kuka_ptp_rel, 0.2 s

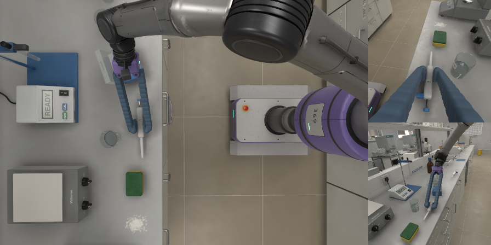R joints 18 61 77 44 68 43, 820 22 38, -3 69 -73, 100 4 -1, 25. Torso joints 278. Camera 670 3 1028, -2 1 -100, -100 0 2

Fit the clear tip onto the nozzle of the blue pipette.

PTP_REL {A1 0.03, A2 -0.57, A3 0.18, A4 -0.11, A5 0.29, A6 0.26}
GRIP(0.8)
